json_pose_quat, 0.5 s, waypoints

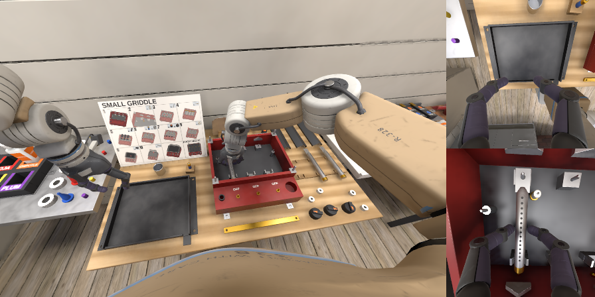R 461 -101 894, 20 0 -98, 0 -100 0, 22, tips 0 -19 146, 0 20 146. L 326 272 1054, 0 0 -100, 0 -100 0, 44, tips 0 31 146, 0 -30 147. Base. Camera 94 -10 1456, 63 -10 -77, -15 -99 0
{"right": {"position": [0.461, -0.101, 0.894], "rotation": [0.002, 0.995, -0.001, 0.100], "gripper": 0.022, "thumb": [0.000, -0.019, 0.146], "index": [0.000, 0.020, 0.146]}, "left": {"position": [0.326, 0.272, 1.054], "rotation": [0.000, -1.000, 0.000, 0.001], "gripper": 0.044, "thumb": [0.000, 0.031, 0.146], "index": [0.000, -0.030, 0.147]}, "base": [0.000, 0.000, 0.000]}

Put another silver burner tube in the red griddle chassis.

{"right": {"position": [0.462, -0.102, 0.921], "gripper": 0.032, "thumb": [0.000, -0.026, 0.145], "index": [0.000, 0.024, 0.146]}, "left": {"rotation": [0.000, -1.000, 0.000, 0.000], "index": [0.000, -0.031, 0.146]}}
